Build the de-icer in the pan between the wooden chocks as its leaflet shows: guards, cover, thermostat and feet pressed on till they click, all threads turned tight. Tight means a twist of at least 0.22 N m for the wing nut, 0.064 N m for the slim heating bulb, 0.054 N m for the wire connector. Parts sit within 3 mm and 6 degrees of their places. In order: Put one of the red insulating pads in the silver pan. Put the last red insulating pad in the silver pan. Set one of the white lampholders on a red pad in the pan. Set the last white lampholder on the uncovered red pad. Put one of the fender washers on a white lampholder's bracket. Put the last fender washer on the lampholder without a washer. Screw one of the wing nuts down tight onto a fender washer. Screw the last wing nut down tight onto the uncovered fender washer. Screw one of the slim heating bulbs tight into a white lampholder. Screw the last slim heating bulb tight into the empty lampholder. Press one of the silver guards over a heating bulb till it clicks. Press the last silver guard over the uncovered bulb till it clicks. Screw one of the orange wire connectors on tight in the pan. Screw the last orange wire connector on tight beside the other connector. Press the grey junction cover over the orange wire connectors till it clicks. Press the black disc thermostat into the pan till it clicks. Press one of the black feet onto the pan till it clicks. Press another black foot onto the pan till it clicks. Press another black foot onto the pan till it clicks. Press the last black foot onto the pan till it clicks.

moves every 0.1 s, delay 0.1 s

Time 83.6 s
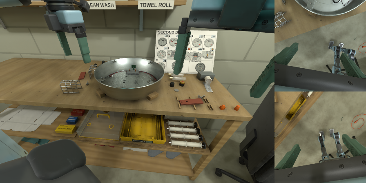C535 R532527295500600499579500438110e575500237 L448533346500600501579501439110e388501303 E538536

hold
R500497500e501503503 L500497500
R500489499e500503507 L500489499e499490499
R500481499e499499509 L500481499e499482498
R500476500e497492507 L499476499e500477497
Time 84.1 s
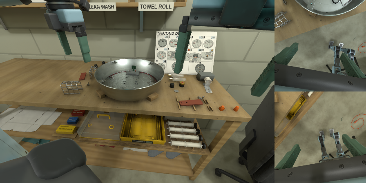C535 R532527295500600499579500439110e575504239 L449532346500600501579501439110e389502304 E538536

R500476500e496485502 L500476500e501476497
R500480500e497482499 L500479501e501478498
R500487501e499484498 L500487501e500482499
Re501493499 L501496501
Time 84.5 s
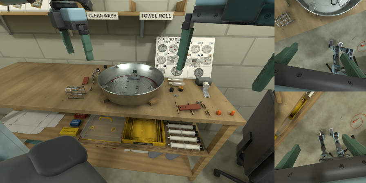C535 R534527297500600499579500438110e575507243 L450532348500600501579501439110e391501305 E538536

R501500501
hold
hold
hold
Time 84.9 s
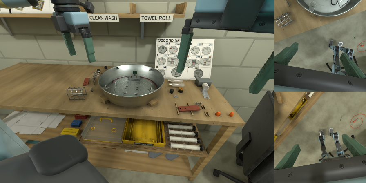C535 R534528298500600499579500438110e576507243 L451534349499600501579501439110e391500305 E538536

R499519500e508501495 L500517494
R499540500e516502491 L500537488
R501552501e519511495 L499548485
R501556501 L499552483
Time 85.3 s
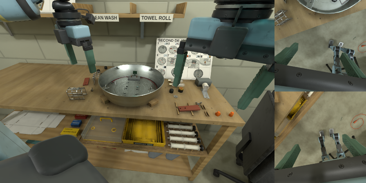C535 R534539298500600499579499439110e579508241 L451544346500600501579501439110e388505306 E538536

R500559501 L500555482
R500556500 L500552482499500499500
R500547500 L500544485
R500536500 L500534488
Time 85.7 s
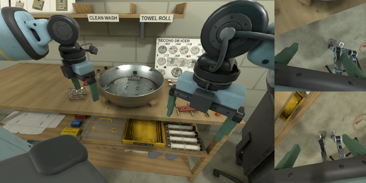C535 R534565298500600499579499438110e586519243 L450568338500600500579500439110e380522309 E538536

R500520500 L500519493
hold
R500500500
hold
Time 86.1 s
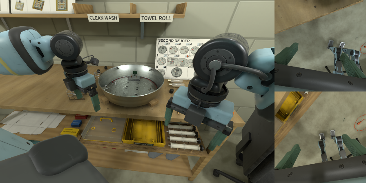C535 R534572298500600499579499439110e588525244 L451575336501600500579500439110e378531310 E538536

hold
B506500505
B515499514
B526499524
B537500533
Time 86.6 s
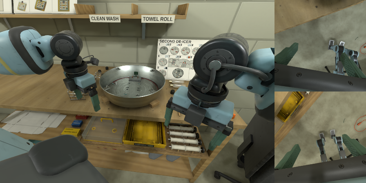C535 R534572298500600499579499439110e589525247 L451575336501600500579500439110e379531311 E538536

B546500541
B553500548
B558500553
B562500557
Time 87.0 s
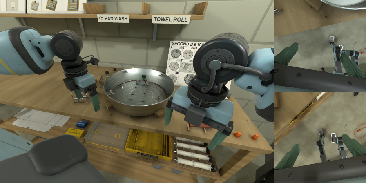C535 R534572298500600499579499439110e590525249 L451575336501600500579500439110e378531311 E538536

B565500559
B565501559
B564501559
B561501556
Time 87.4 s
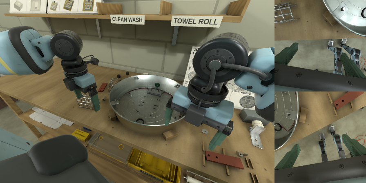C535 R534572298500600499579500439110e588525244 L450575336501600500579500439110e378531311 E538536

B557500552
B550500546
B542500539
B533499530
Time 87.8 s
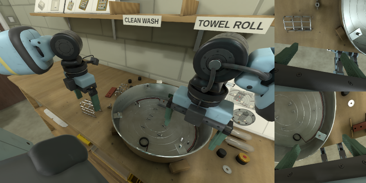C535 R534573298500600499579499439110e588524243 L450575336500600500579500439110e378531310 E538536

B523499521
B512500512
hold
hold
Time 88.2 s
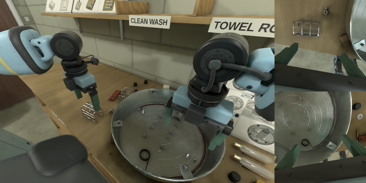C535 R534573298500600499579499439110e587524243 L450575336500600500579500439110e378531310 E538536

hold
hold
hold
R500500500
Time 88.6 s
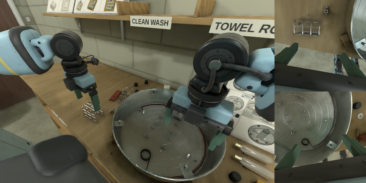C535 R534572298500600499579499439110e588525244 L451575336500600500579500439110e378531311 E538536

hold
hold
hold
E499500
E486504
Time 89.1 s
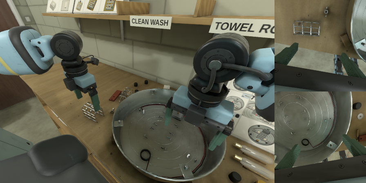C535 R534572298500600499579499439110e588525243 L451575336500600500579500439110e378531310 E538536

E460510
E427518
E396526
E373532
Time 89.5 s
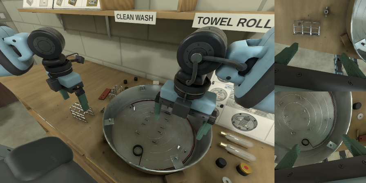C537 R524572303500600499587499450110e585524256 L436574328500600500587500451110e368530293 E529538

E361535
E361535
E373532
E397526
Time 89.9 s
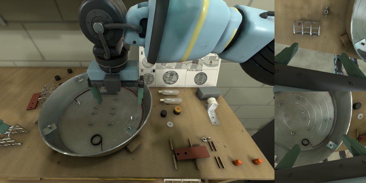C546 R480569306501600499600499506110e556521301 L392571279500600500600500506110e354527212 E496546

E431518
hold
hold
hold
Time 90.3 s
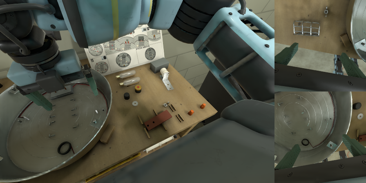C551 R454567295501600500591499542110e527519318 L382569238500600500591500543110e371526162 E475552

hold
hold
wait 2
R518505500501512501460
R536510500502525501460
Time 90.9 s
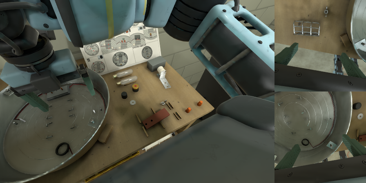C551 R453567295501600500590499543110e526519319 L382569237500600500590500543110e372526161 E474552

R544512500503532501460
R545513499503536500460
R545513499503537500472e536492507
R545514500503537500500
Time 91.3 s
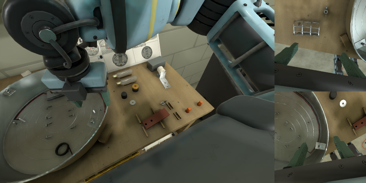C551 R471572294500600504600500498061e541518324 L382569237500600501590500543110e372526161 E474552

R546517500503537499500
R546521499502538498500
R545526499502538498500
R544530499502536498500e529505502
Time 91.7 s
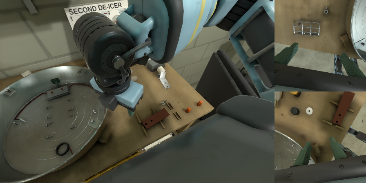C551 R491580294505600508583500444048e556517326 L382570237500600501590500543110e372526161 E474552

R539529499502529498500e525509502
R530525499501520498500e519511502
R516516499500510499500
hold
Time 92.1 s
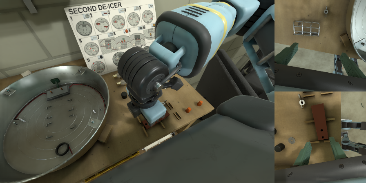C551 R508592293511599507551500414048e568521327 L382569237500600501590500543110e372526161 E474552

R500500500
R500499500500500499500
hold
R500502500
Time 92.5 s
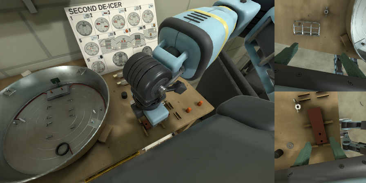C551 R510593293512599507549500413048e568522327 L382569237500600501590500543110e372526161 E474552

R500510500499500499500
R501519500
R501520500499500499500
R501517499
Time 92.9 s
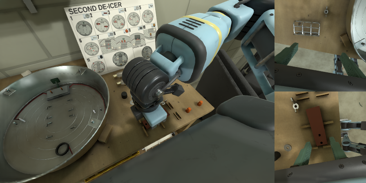C551 R510598293513599506549499413048e567524328 L382569237500600500590500543110e372526161 E474552

R500512500
R500507500
R500504500
hold
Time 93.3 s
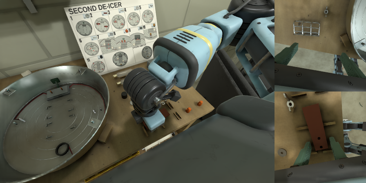C551 R510603293514599505549498413048e566528329 L382569237500600500590500543110e372526161 E474552

hold
R500500500500500500460
R500500500500500500460
R500500500500500500460
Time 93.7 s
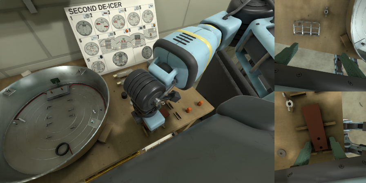C551 R510604293514599505549498413044e566529329 L382569237500600500590500543110e372526161 E474552

R500500500500500500490
R500500500500500500490
R500500500500500500490
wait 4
R500481500
R500462500e508475495
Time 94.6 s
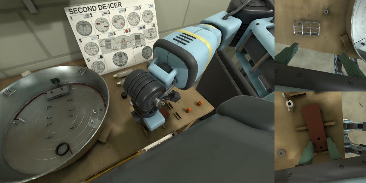C551 R510603293514599505549498413033e566528329 L382569237500600500590500543110e372526161 E474552

R501451500e510469492
R501449500e508470490
R500455500
R500465500
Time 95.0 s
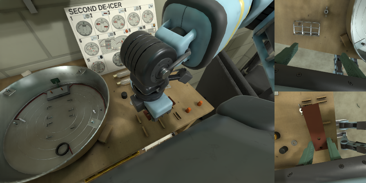C551 R510579293513599505549498413033e571514325 L382569237500600500590500543110e372526161 E474552

R500481499
R500494500
hold
hold
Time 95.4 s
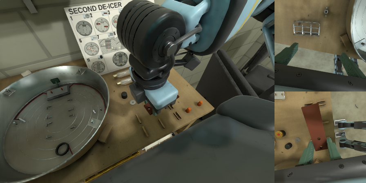C551 R510574293514599505549498413033e572512324 L382569237500600500590500543110e372526161 E474552

hold
B500502500
B501505500
B502508500
B503511500
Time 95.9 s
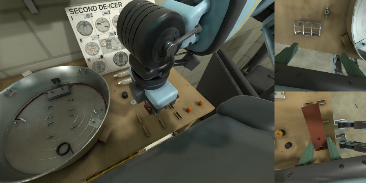C551 R510574293513599505549498413033e572512324 L382569237500600501590500543110e372526161 E474552

B503514500
B504517500
B505520500
B506523499
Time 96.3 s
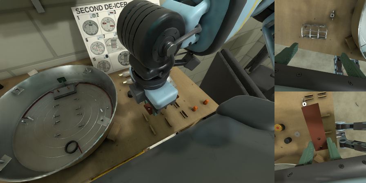C551 R510574293513599505549498413033e573512324 L382569237500600501590500543110e373526161 E474552

B506526499
B507528500
B507530500
B507531500
